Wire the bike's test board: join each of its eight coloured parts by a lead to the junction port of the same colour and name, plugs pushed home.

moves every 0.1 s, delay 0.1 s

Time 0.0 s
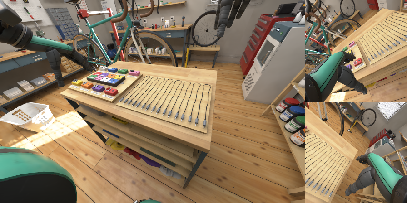C542 R546513337500600500538500593096t515488623i521606624m504606625r487607622l472604602e587508259 L428537335501600500462501407096t515512623i521394624m504394625r487393622l472396602e381547264 E524529

hold
R500496499e500496498 L500496499
R499488498e499484493 L499489498e502496503
R499479497501500500500e498472489 L499481498501500500500e503490504
R499474497e496466487 L500475498e502482502
R500472498e494465488 L500472498e501476502
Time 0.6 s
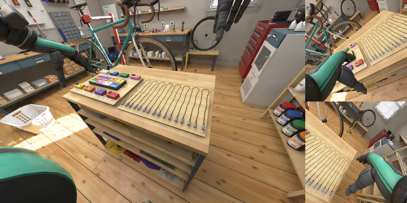C540 R547513339500600501538499593096t515488623i521606624m504606625r487607622l472604602e587509259 L429537337501600501462501407096t515512623i521394624m504394625r487393622l472396602e383551269 E524529

R501472500e493467490 L500471499e501475503
R501476501e494472492 L500476501e501477501
R500479501e495474493 L501479501e500478499
R500481501e495475493 L501480501e500479499
R501483501e496477494 L500482501e501482500
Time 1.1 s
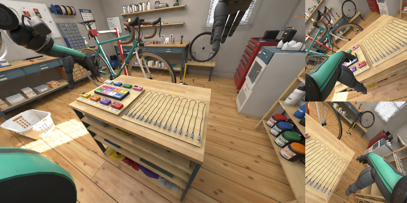C537 R550515345500600501538499592096t515488623i521606624m504606625r487607622l472604602e587507260 L432539344501600501462501408096t515512623i521394624m504394625r487393622l472396602e386553277 E524529

R501487501e497480495 L500486501e502486500
R501492502e498484496 L501491501e503491500
R501499502499500500500e500493498 L501498501499500500500e503499502
hold
hold
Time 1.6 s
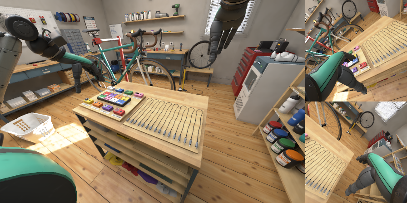C535 R552520349500600500538500592096t515488623i521606624m504606625r487607622l472604602e587506262 L434543349501600500462500408096t515512623i521394624m504394625r487393622l472396602e389556281 E524529

hold
hold
B500501500
B502506500
B505515499
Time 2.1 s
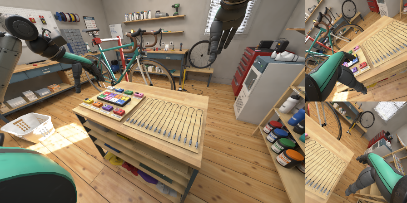C535 R552519349500600500538500592096t515488623i521606624m504606625r487607622l472604602e587506262 L434543348501600500462500408096t515512623i521394624m504394625r487393622l472396602e389556281 E524529

B508525498
B510533497
B513540497
B515547497
B516553496
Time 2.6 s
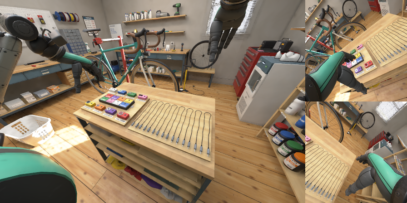C535 R552519349500600500538500592096t515488623i521606624m504606625r487607622l472604602e589506260 L434543348501600500462500408096t515512623i521394624m504394625r487393622l472396602e390556279 E524529

B518557495
B520561495
B520564496
B520566495
B521566495
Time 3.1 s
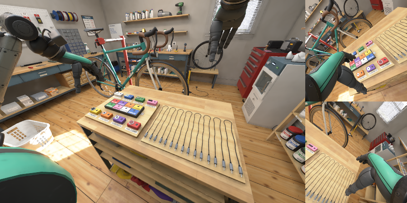C535 R552519349500600500538500592096t515488623i521606624m504606625r487607622l472604602e589506259 L434543348501600500462500408096t515512623i521394624m504394625r487393622l472396602e391556278 E524529

B521565495
B520562496
B519559496
B517554496
B515549496
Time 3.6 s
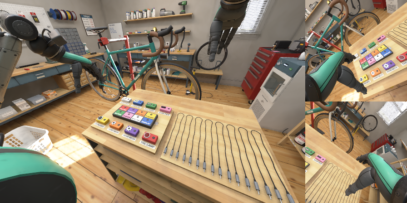C535 R552519349500600500538500592096t515488623i521606624m504606625r487607622l472604602e589506259 L434543348501600500462500408096t515512623i521394624m504394625r487393622l472396602e391556278 E524529

B513542497
B511535497
B508526498
B506518499
B503509499
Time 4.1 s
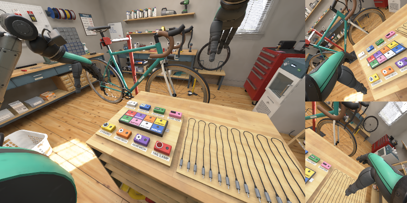C535 R552519349500600500538500592096t515488623i521606624m504606625r487607622l472604602e588506260 L434543348501600500462500408096t515512623i521394624m504394625r487393622l472396602e390556279 E524529

hold
hold
hold
hold
hold
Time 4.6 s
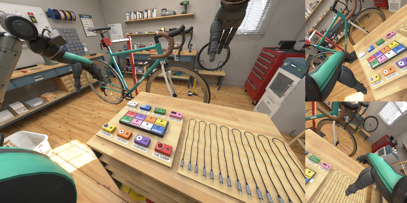C535 R552519349500600500538500592096t515488623i521606624m504606625r487607622l472604602e586506262 L434542348501600500462500408096t515512623i521394624m504394625r487393622l472396602e388556281 E524529

E497503
E481521
E457550
E434576
E425586
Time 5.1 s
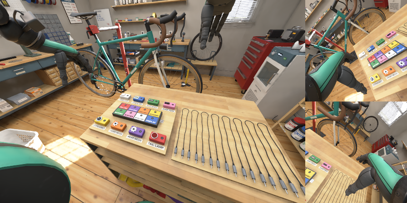C542 R539517354500600500528500596096t515488623i521606624m504606625r487607622l472604602e583504271 L422540342501600500471500404096t515512623i521394624m504394625r487393622l472396602e384553270 E518535

E436573
hold
hold
hold
hold
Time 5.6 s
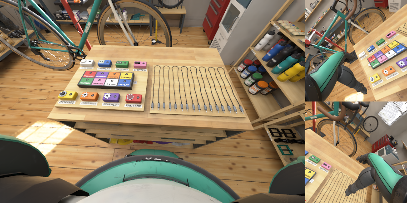C559 R506511363500600500503500600096t515488623i521606624m504606625r487607622l472604602e569498293 L396534321501600500497500400096t515512623i521394624m504394625r487393622l472396602e377547242 E503552

hold
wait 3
Li499500500m500513500r500505501
Li496500500m500539491r500528499l501515506
Li495500500m501556468r501560478l505546502
Li495500500m502546454r502558452l507563477
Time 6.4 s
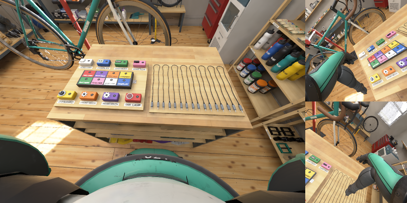C559 R506511363500600500503500600096t515488623i521606624m504606625r487607622l472604602e569498294 L395534320501600500497500400089t515512623i519395624m504422621r487412622l473405607e377547241 E503553

Lm502522460r504534448l506547454
Ll503518458
Li500499500r500500488l500500480
Ll501500496
Ll501500498
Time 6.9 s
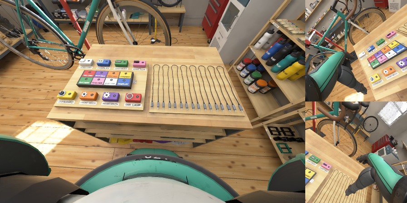C559 R506511363500600500503500600096t515488623i521606624m504606625r487607622l472604602e569498294 L395534320501600500497500400073t515512623i515394624m506456575r490460567l478461562e377547241 E503553

R501500500 L502501500t500496501i500504501l501500497
R503500500 L507504500500502499500t500490501i500509501
R506500499 L516509499499504498500t500489501i500512501
R510499499 L527516499498506497500t500488500i500510500
R516499499 L536521500498508497500t500489495i500510491
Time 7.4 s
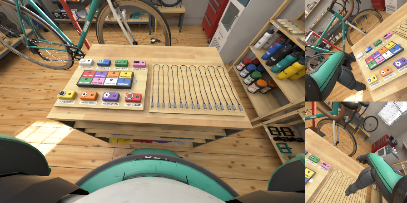C559 R507511363500600500503500600096t515488623i521606624m504606625r487607622l472604602e570498294 L400537320503600499493500400056t515502624i515407626m506456575r490460566l479461560e378549241 E503553

R521500499 L541524500498510496500t500488488i500511486
R524500499 L543526499498511495500t501489483i501511483
R525499498 L543526499498511495500t500491487i501510490
R526499498 L542526500498510495500t501490493i502510496
R526500498 L542526501498510495500t501489497i501510499
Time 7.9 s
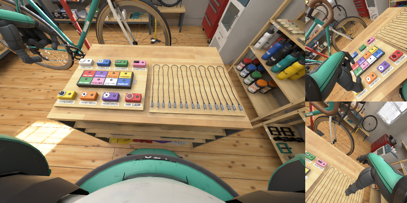C559 R519511363500600500503500600096t515488623i521606624m504606625r487607622l472604602e580499292 L423551321509599494474497403029t516484608i516425608m506456575r490460566l479461560e379553242 E503553

R526500498 L543526502498510495500t501489499i500505500e498493503
R527500498 L543526502498510495500t501492500i501505500
R527500499 L543526501498510495500t500501499i501504498m500500499r500500499
R527500499 L543526501498510495500t499506500i500501500m500501500
R526500499 L542526501498510495500t500501500i500501500
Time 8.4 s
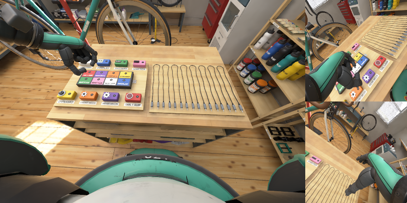C559 R534511362500600500503500600096t515488623i521606624m504606625r487607622l472604602e590502288 L446565322516598487456495410013t517473606i518435607m506456574r490460566l479461559e378549244 E503553

R526500498 L542525500499510495500
R526499498 L543525499499511495500t501496500
R527499499 L543526499498510495500t500497499i500504499
R527499499 L543526499498510495500t501488495i502512494m500500497r500499498l500499498
R527500498 L543525498498510495500t500499500i500501500m500499500r500500501l500499500
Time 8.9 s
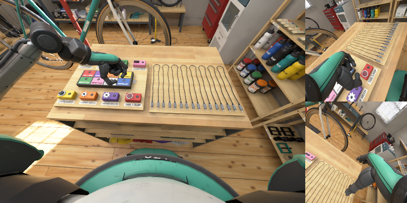C559 R548511362500600500503500600096t515488623i521606624m504606625r487607622l472604602e599504284 L470580322521596479439496421010t517472606i518437607m506457574r490460566l479461559e386560257 E503553

R526500498 L542525498499510495500t500501501i499496502r500500501l500500501
R526499498 L541525499499510496500
R526499498 L536526499498508496500
R527500499 L527525500499506497500
R527500499 L516525500500504498500
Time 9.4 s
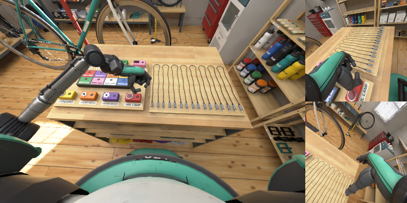C559 R563510361500600500503500600096t515488623i521606624m504606625r487607622l472604602e606507279 L491594321524593472426499433010t517471606i518436608m506456574r490460566l479461560e400574266 E503553

R526499498 L507523500
R525499498 L501519499
R524500498 L499513499
R522500498 L499507500
R519499499
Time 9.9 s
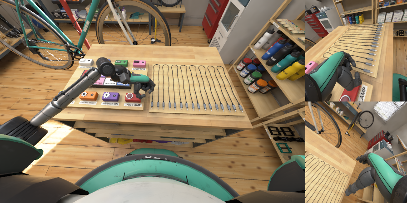C559 R577511361500600500503500600096t515488623i521606624m504606625r487607622l472604602e611509275 L494604321524593472424500435010t517471606i518435608m506456574r490460566l479461560e403578265 E503553

R514499500
R509500500
R505500499
hold
hold
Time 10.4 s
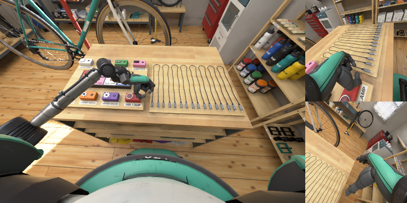C559 R583511361500600500503500600096t515488623i521606624m504606625r487607622l472604602e613510273 L494604321524593472424500435010t517471606i518435608m506456574r490460566l479461560e403579264 E503553

hold
L504503497
L508506493
L512510489
L513512487
L510513490
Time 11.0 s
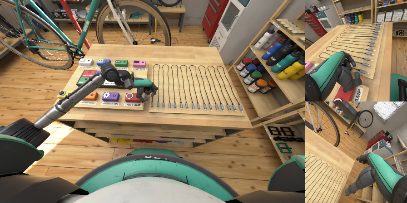C559 R582510361500600500503500600096t515488623i521606624m504606625r487607622l472604602e613510273 L498608318524593472424500435010t517471606i518435608m506456574r490460566l479461560e404580264 E503553

L507512493
L504511496
L502511498
L503509499
L504506499
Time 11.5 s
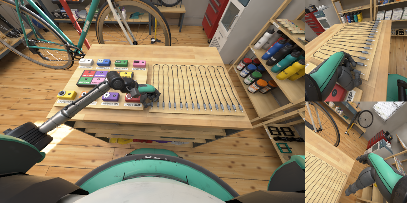C559 R582510361500600500503500600096t515488623i521606624m504606625r487607622l472604602e613510273 L501614315524593472424500435010t517471606i518435608m506456574r490460566l479461560e405583262 E503553

L503504499
L502505499
L502505500t500500501
L501503500
L500502500
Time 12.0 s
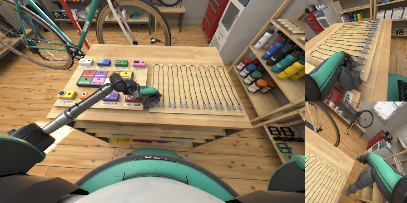C559 R582510361500600500503500600096t515488623i521606624m504606625r487607622l472604602e613510273 L502617315524593472424500435010t518471606i518436608m506456574r490460566l479461560e407584261 E503553

hold
hold
L500502500
L500503500
hold
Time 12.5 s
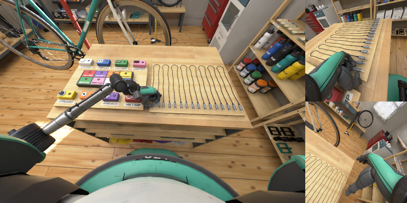C559 R582510361500600500503500600096t515488623i521606624m504606625r487607622l472604602e613510273 L502617315524593472424500435010t518470606i518436608m506456574r490460566l479461560e407584261 E503553

Lt499501500
hold
hold
Lt499499501i500501501
Lt499496501i500504501
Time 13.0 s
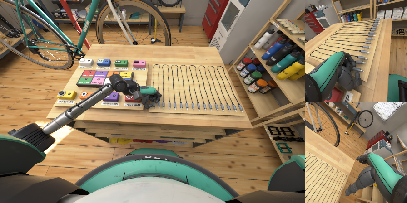C559 R582510361500600500503500600096t515488623i521606624m504606625r487607622l472604602e613510273 L502617316524593472424500435010t518471606i518436607m506456574r490460566l479461560e407584261 E503553

hold
Lt500496500i501505500
Li501505500
Lt500498500i501505500
Lt499500500i500501500
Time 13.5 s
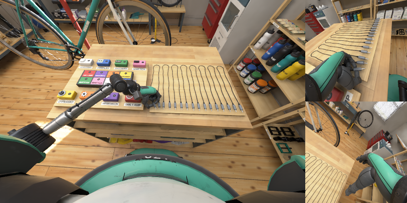C559 R582510361500600500503500600096t515488623i521606624m504606625r487607622l472604602e613510273 L502617316525593472424500435003t518467606i519441608m506456574r490460566l479461560e407584261 E503553

Lt499499499i500503499m500500499r500500499l500500499
Lt500496498i501505498m500500497r500500497l501500497
Lt500495498i501506498
Lm500500497r500500497l501499497
Lm500500497r500500497l501500497
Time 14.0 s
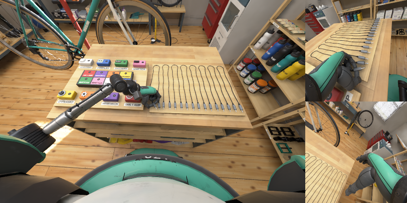C559 R582510361500600500503500600096t515488623i521606624m504606625r487607622l472604602e613510273 L502617316524593472424500435002t518466606i519443607m506456572r490460563l479461557e407584261 E503553

Lt500495498m500500497r500500497l500500498
Li501505498m500500497r500500497l500500498
hold
Lm500500497r500499497l500499498
hold
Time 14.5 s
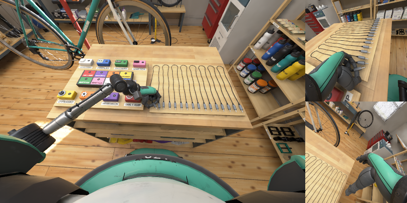C559 R582510361500600500503500600096t515488623i521606624m504606625r487607622l472604602e613510273 L502617316524593472424500435001t519466606i519443607m507456567r490460560l479460554e407584261 E503553

Lt499493497i500507497m500500497l500499498
L499500500t500488494i501511494m500499498r500499499l500499499
L500496500t500486493i502513493m500499498l500499499
L500488500r499499499
L500479501t500490495i502509495m500500499r499499499l500499499
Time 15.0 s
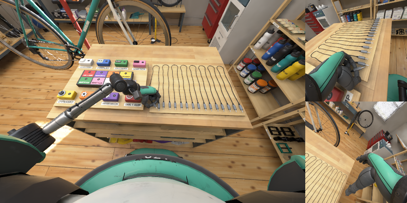C559 R582510361500600500503500600096t515488623i521606624m504606625r487607622l472604602e613510273 L502616315524593472424500435000t518465606i519444607m507455564r490459557l478459552e407584261 E503553

L498473503501501500500t500494497i501506497m500500499
L495470506503502501500r500499499
L489472514508505502500r500499499
L483476522512508503500
L479480527514510504500
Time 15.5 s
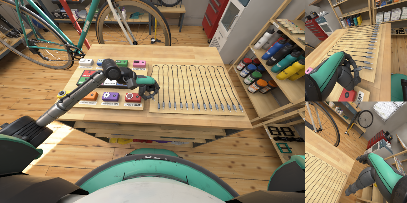C559 R582510361500600500503500600096t515488623i521606624m504606625r487607622l472604602e613510273 L499602320521595479421504439001t518466606i519444607m507455563r490457556l478458551e405580266 E503553

L477481528515510504500
L477482528516510503500
L477482528516510504500
L477481529516510504500
L477482529515510504500
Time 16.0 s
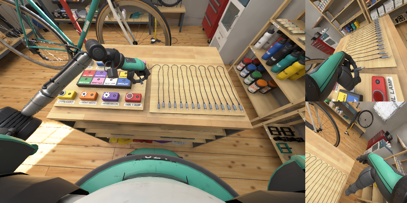C559 R582510361500600500503500600096t515488623i521606624m504606625r487607622l472604602e613510273 L486592336511599504410512458001t518466606i519444607m507455563r490457556l478458551e401573270 E503553

L477482528515510504500
L476482528516510504500
L476482528516510504500
L477484528516510504500
L478489527516510504500
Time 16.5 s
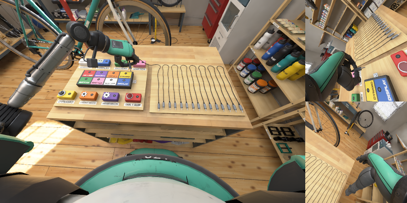C559 R582510361500600500503500600096t515488623i521606624m504606625r487607622l472604602e613510273 L473582352507595531403514480001t518466606i519444607m507455563r490457556l478458551e398567272 E503553

L479498525516510504500
L481513520515510504500
L485525515514509504500
L490529510510507503500
L494527506506504502500
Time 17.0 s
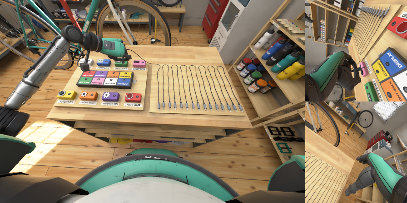C559 R582510361500600500503500600096t515488623i521606624m504606625r487607622l472604602e613510273 L462587364508584554400509500001t518466606i519444607m507455563r490457556l478458551e397567270 E503553

L498519502
L500511500
L500504500
hold
hold
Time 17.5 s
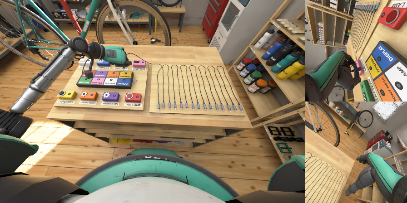C559 R582510361500600500503500600096t515488623i521606624m504606625r487607622l472604602e613510273 L461594366508582557400508503001t518466606i519444607m507455563r490457556l478458551e398570268 E503553

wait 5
L501499499
hold
L500500500
hold
hold
L500504500502500500500
L499508501504500500500
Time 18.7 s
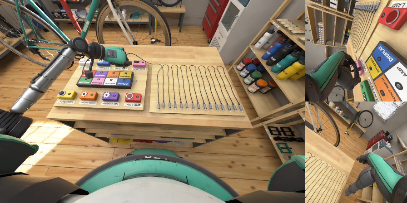C559 R582510361500600500503500600096t515488623i521606624m504606625r487607622l472604602e613510273 L462594365508582557400508503001t518466606i519444607m507455563r490457556l478458551e398570268 E503553

L498511501504500500500t499494497i501505497
L498512502504500499500
L500511503503500499500i501505498
L502508504502500500500
L504506504
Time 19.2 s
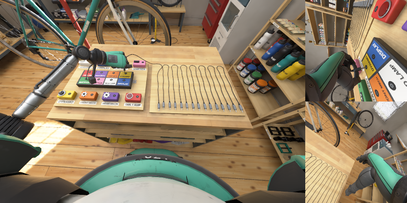C559 R582510361500600500503500600096t515488623i521606624m504606625r487607622l472604602e613510273 L461599367509578562400508503001t517466606i519444607m507455563r490457556l478458551e398572266 E503553

L504505504
L501503501t501495498
L499501497
L498498494499500500500
L498498493497500500500i501506497
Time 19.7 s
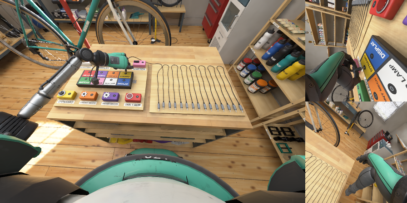C559 R582510361500600500503500600096t515488623i521606624m504606625r487607622l472604602e613510273 L462602368508578563400508503001t517466606i519444608m507455563r490457556l478458551e399573266 E503553

L498498493497500500500
L498499493497501500500t501494497
L498499494497500500500t501495497i501505497
L498500495498500500500t501494497
L499502495498500500500
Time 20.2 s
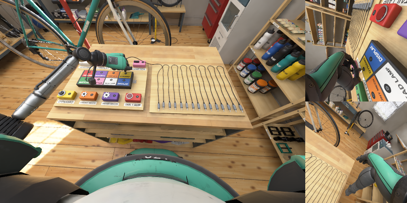C559 R582511361500600500503500600096t515488623i521606624m504606625r487607622l472604602e613510273 L461601364508581558400508503001t517466606i519444608m507455563r490457556l478458551e397572265 E503553

hold
L500502498
Lt501493497i501507496
Lt501492497i501508496
L500501500t501491496i501509495
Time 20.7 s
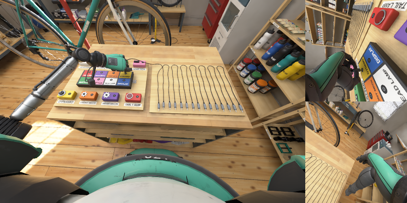C559 R582510361500600500503500600096t515488623i521606624m504606625r487607622l472604602e613510273 L461602363508582557400508503001t517465606i519443608m507455563r490457556l478458551e397572264 E503553

Lt502490495i502510494
Lt502489495i502511494
Lt502486492i503514491m500500501r500500501
L499501500t504478487i505521485l501501501
Lt504475483i506524481
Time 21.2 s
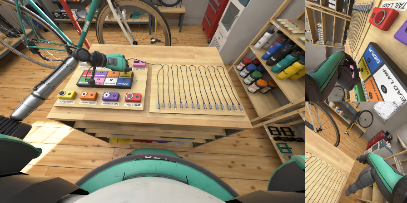C559 R582510361500600500503500600096t515488623i521606624m504606625r487607622l472604602e613510273 L461602363508582557400508503001t517465606i518443608m507455563r490457556l478458551e397572264 E503553

Lt504474482
L499501499i506525480r500499499
L498502499m500500499l500499499
L498503500
L497505500
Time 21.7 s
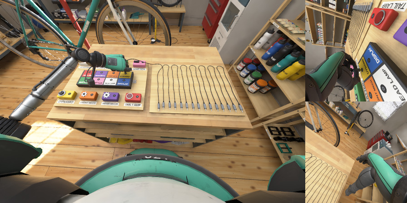C559 R582510361500600500503500600096t515488623i521606624m504606625r487607622l472604602e613510273 L460602363509582557400509503000t517464607i518443609m507455563r490457556l478458551e396572264 E503553

L497506500
L497506500
L497507500
hold
Lt505474480
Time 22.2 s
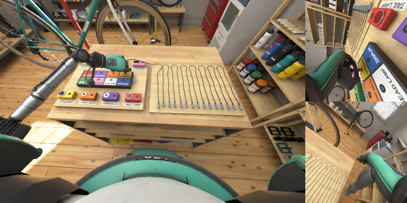C559 R582510361500600500503500600096t515488623i521606624m504606625r487607622l472604602e613510273 L460602363509581557400509503000t517464607i518443609m507455562r490457556l478458551e396572264 E503553

L497505500
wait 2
L497506500
L497507500
L497508499
L497510499
L497511499
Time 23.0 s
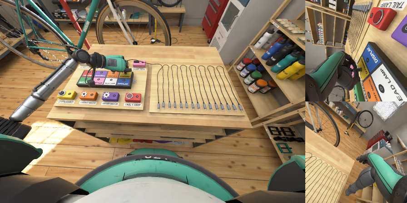C559 R582510361500600500503500600096t515488623i521606624m504606625r487607622l472604602e613510274 L460603363509581558400509503000t517464606i518442609m507455562r490457556l478458551e396572264 E503553

L497511499t505475482i507527478
L497512499
L497513500
hold
hold
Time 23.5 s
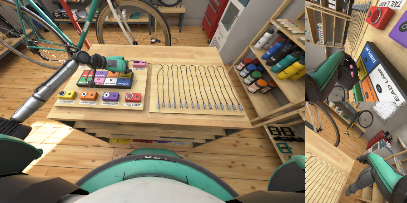C559 R582510361500600500503500600096t515488623i521606624m504606625r487607622l472604602e613510274 L460604363509581558400509503000t515462605i518441610m507455562r490457556l478458551e396573264 E503553

L498508499499500501500
hold
hold
hold
L499502500t506478484i507526479m500501501r500500501l500501501
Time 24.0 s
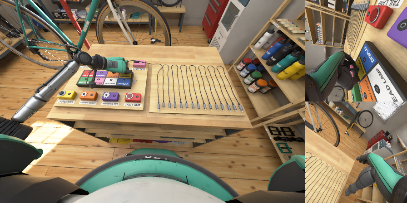C559 R582510361500600500503500600096t515488623i521606624m504606625r487607622l472604602e613510273 L460605363509581557400508503000t515462606i518441610m507455562r490457556l478458551e397573263 E503553

L501501501t504488494i504516488m500502504r500500503l501502502
L502500501t503501500i501501495m500500506r500504506l501501504
L501498501t502508501i500494497m500501511r500503508l500502505
L500493500t502509501i500493498m499500511r500502507l500501504
L500486499i499493500m499500509r500500506
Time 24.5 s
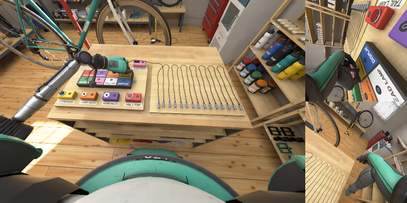C559 R582510361500600500503500600096t515488623i521606624m504606625r487607622l472604602e613510273 L461605363508582557400508503004t518467606i518439607m507457569r490460563l478460555e397573264 E503553

L500484499t500503500i500498500m499499505l500500502
L500486499r500500501
L500491499t500499500m500500499l500500502
hold
Ll501500501
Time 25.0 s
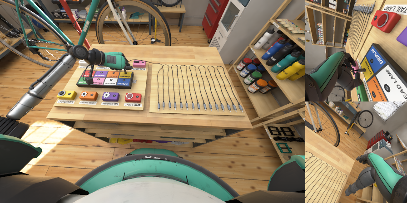C559 R582510361500600500503500600096t515488623i521606624m504606625r487607622l472604602e613510273 L461598362508582557400508503011t518471607i518435607m506456575r490460567l478460558e396571264 E503553

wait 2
L499494498
L499487495
L500477491499500500500
L502472487498499499500
L508476483494496498500
